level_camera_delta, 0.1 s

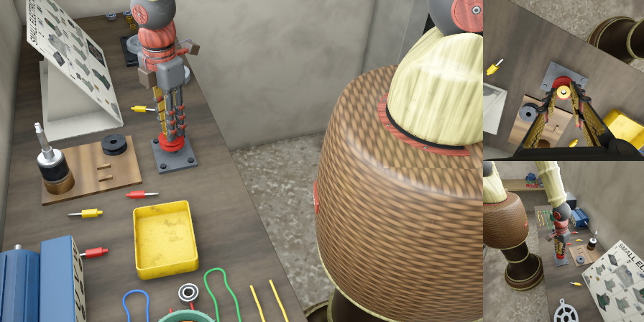R -166 616 799, -1 100 0, 72 0 -70, 29. Camera 699, 0 67 74, 100 1 0

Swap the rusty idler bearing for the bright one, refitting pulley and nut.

R501500500501444500490
